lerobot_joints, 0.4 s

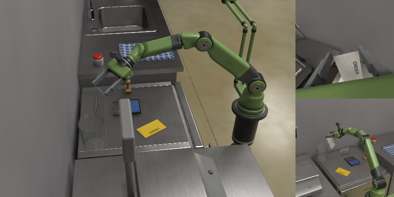R joints 8 46 60 59 46 77, 698 42 293, 76 50 -41, 57 -81 8, 76. Camera 630 1188 1083, -9 -80 -60, -99 12 -1
{"j1.pos": 8.3, "j2.pos": 46.0, "j3.pos": 60.3, "j4.pos": 59.5, "j5.pos": 46.0, "j6.pos": 76.6, "grip.pos": 73}

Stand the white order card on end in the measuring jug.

{"j1.pos": 2.4, "j2.pos": 57.9, "j3.pos": 47.4, "j4.pos": 88.0, "j5.pos": 35.8, "j6.pos": 66.2, "grip.pos": 72}
